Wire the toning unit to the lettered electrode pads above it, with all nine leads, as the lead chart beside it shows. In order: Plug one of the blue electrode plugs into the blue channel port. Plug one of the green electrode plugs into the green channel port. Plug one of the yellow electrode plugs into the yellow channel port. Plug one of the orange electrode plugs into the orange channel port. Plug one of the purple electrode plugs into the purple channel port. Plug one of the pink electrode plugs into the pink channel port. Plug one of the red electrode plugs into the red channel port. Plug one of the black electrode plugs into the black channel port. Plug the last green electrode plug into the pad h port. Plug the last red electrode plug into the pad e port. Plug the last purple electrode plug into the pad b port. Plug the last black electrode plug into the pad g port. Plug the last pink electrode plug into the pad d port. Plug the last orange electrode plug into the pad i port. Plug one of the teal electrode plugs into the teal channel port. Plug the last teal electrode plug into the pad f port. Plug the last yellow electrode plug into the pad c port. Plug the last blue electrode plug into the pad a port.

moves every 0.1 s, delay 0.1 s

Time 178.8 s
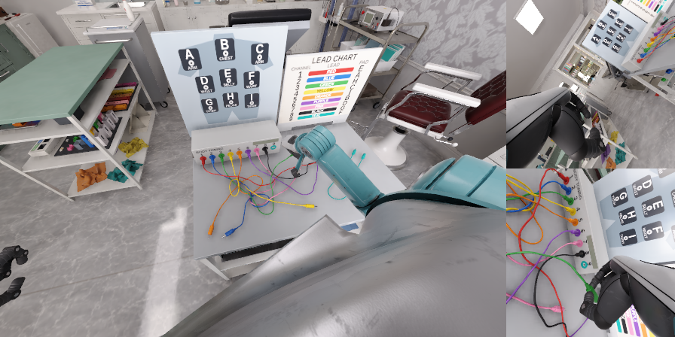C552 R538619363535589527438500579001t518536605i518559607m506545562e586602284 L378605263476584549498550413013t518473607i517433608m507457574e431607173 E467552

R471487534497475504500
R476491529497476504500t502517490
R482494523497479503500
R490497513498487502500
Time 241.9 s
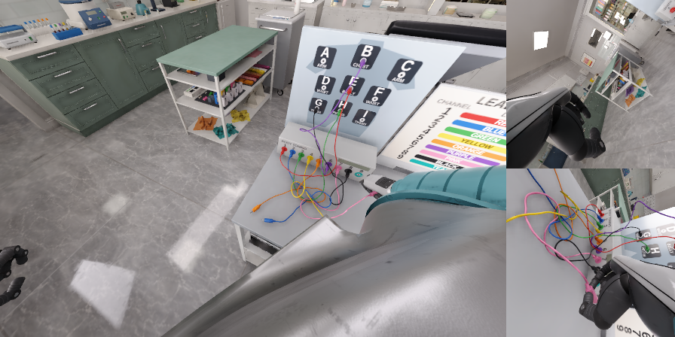C552 R601626324543589513453510588001t518535606i518558607m507544563e597584227 L378605263476584549498550413013t518473607i517433608m507457574e432607173 E467552

R466452523487498503500t502516491i503485491
R465453523488498503500t502517489i504483489
R465453524489498502500e525475586
R465453526489498502500e521458585
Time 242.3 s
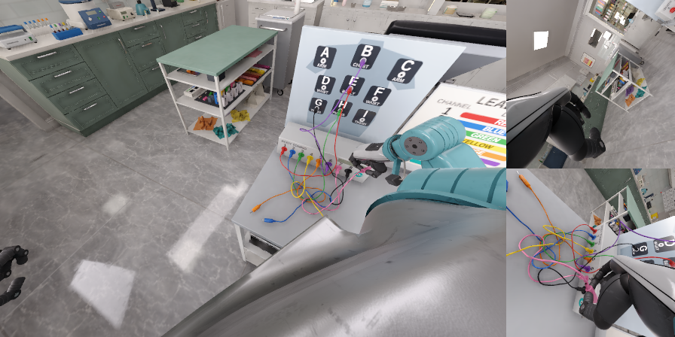C552 R587605332539592497450524583001t518535606i519558607m507545562e612581257 L378605263476584549498550413013t518473607i517433608m507457574e431607173 E467552

R464455528489498502500t502517490e511449582
R464456529490498501500t502515491i503485490e500447575
R465458530491497500500t501511494i502488493m500501499e491444566
R465459533492496500500t501508496i502492495e486437556
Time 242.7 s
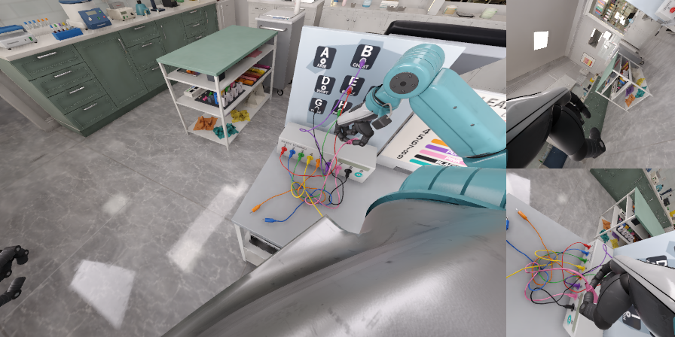C552 R571586343538591483447536577001t518536606i519558607m507545562e617561292 L378605263476584549498550413013t518473607i517433608m507457574e431607173 E467552

R466462537493494500500i502491495
R468467542494492499500t501511494i502489494m500500501
R474476548497488498500t501513493i502487493
R482490553500484497500t502515491i503486491
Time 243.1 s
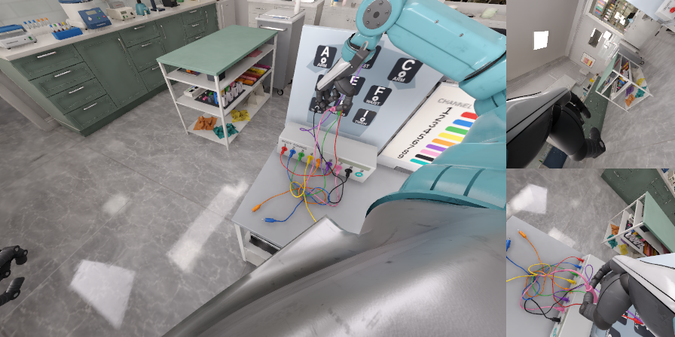C552 R557569359541588476442546567002t518535606i518558607m507546562e608533314 L378605263476584549498550413013t518473607i517433608m507457574e431607173 E467552

R494506555503480497500t502516491i503484490
R507521553507477497500t502517490i502483489
R517529547511476498500t502519490i503482489
R523532542512476499500
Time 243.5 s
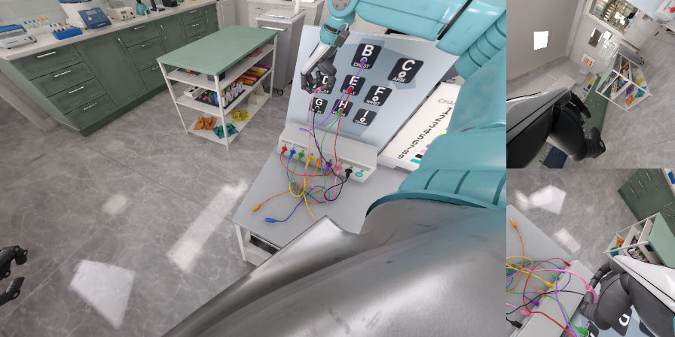C552 R554570382550586491428547550001t517535605i520558607m507546563e595521323 L378605263476584549498550413013t518473607i517433608m507457574e432607173 E467552

R523528537510481500500
R520521532506490500500
R514513523
R507506511
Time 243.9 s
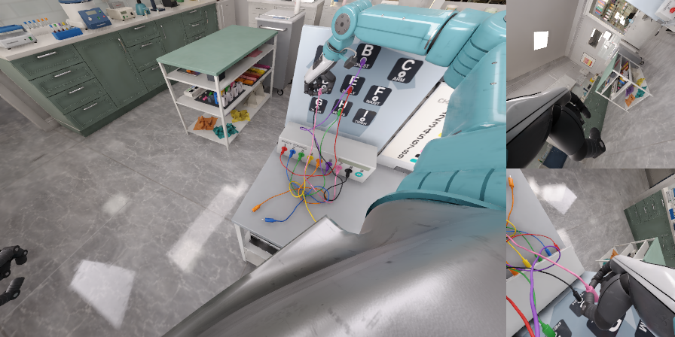C552 R562581400549586514417542536001t516536606i519558608m507546563e594525325 L378605263476584549498550413013t518473607i517433608m507457574e431607173 E467552

Rt504516491i503483489
Rt504512494i503486492m500500499
Rt503508496i501490494
Rt503508497i502491495
